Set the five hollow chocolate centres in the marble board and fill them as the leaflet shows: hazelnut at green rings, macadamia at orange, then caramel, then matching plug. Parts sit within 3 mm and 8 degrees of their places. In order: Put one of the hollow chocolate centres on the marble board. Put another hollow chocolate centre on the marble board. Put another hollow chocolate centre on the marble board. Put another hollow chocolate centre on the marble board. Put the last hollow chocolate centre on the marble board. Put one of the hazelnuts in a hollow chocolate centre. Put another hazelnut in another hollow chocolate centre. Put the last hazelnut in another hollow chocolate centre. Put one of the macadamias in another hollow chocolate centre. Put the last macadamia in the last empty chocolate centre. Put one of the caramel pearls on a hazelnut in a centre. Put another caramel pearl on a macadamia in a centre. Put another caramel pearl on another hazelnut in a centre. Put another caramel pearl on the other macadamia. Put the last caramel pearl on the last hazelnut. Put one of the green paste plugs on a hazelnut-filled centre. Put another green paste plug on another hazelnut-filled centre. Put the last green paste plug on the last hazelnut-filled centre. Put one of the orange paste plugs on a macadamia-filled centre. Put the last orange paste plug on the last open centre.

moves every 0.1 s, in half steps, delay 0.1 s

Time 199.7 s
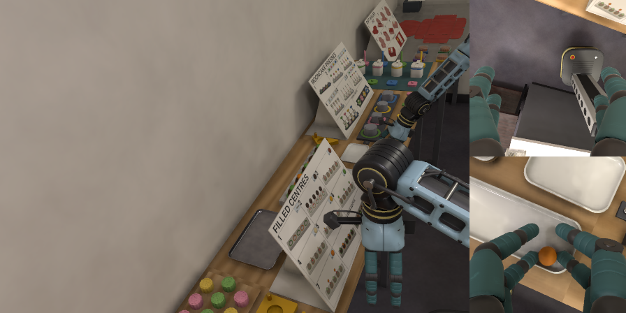C534 R597735565450587505510500600013t519485630i519514630m481518631r481482631e678632561 L535649367500600500523500597112t519566631i519434631m481434631r481566631e593619324

Rt500499500i500501500m500499500r500502500
Rt500498501i500503501r500502501
Ri500503501m500499501
Rm500498500
R502490499r500502500
R500472500m500497500
R494448500r500503499
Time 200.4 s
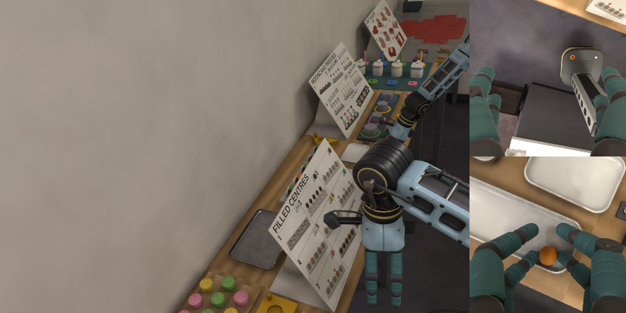C534 R597734565450587505510500600018t519483631i519517631m481519632r481482632e679632560 L535649367500600500523500597112t519566631i519434631m481434631r481566631e593619324

R483426499m500497499e523478486
R460422499500502500500m500497499
R426434500500504500500
R397456501500508500500m500497499r500503499
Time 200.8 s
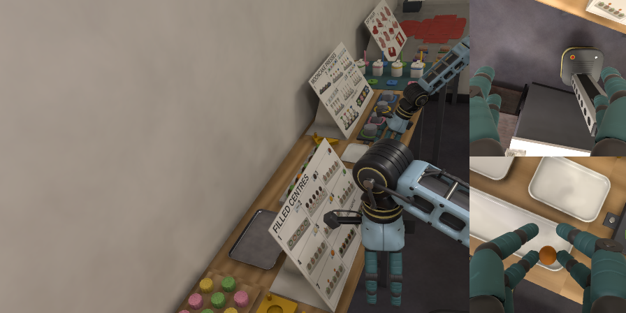C534 R593723566450587506511500599018t519483631i519517631m481518632r481482632e680629559 L535649367500600500523500597112t519566631i519434631m481434631r481566631e593618324

R380474502500510500500
R375486504501510502500
R373492505501510502500m500497499
R374496502501510502500r500503498
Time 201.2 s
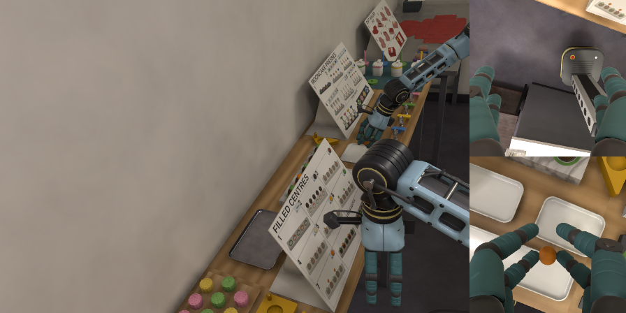C534 R574719566451587508515500599018t519483631i519517631m481518632r481482632e666636565 L535649367500600500523500597112t519566631i519434631m481434631r481566631e593619324

R374496500501512502500m500496498
R374498500501512502500
R372498503501512502500
R374498502501510502500r500504499
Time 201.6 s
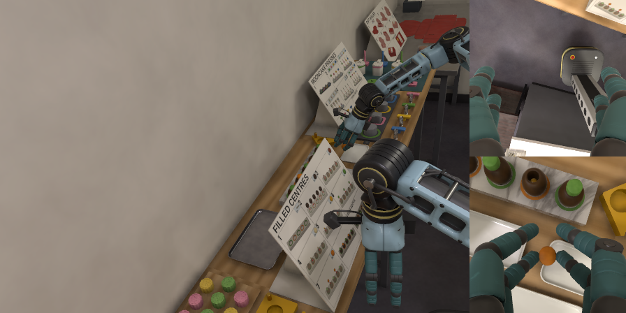C534 R553719567452587510521500598018t519483631i519517631m481517631r481482631e648644566 L535649367500600500523500597112t519566631i519434631m481434631r481566631e593619324

R380498502503508501500m500497499e386526481
R395498502503506501500
R414496501
R439498501
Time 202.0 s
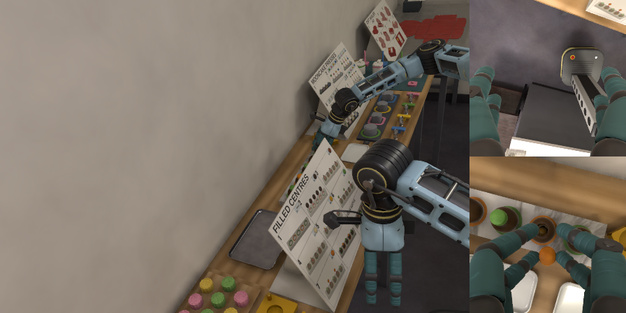C534 R533719568452587512526501597018t519483631i519517631m481517631r481482631e631648563 L535649367500600500523500597112t519566631i519434631m481434631r481566631e593619323

R466498501
Rm500497500
R498498501501502502500
Rr500504500
